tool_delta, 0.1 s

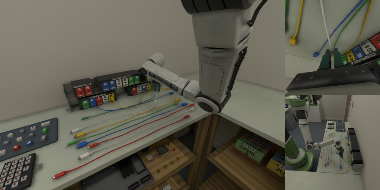R 89 353 793, 9 91 41, -98 0 19, 15. Base. Camera 419, -1 45 89, 100 3 0

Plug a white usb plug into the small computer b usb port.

R503521502492500483485 B500500500
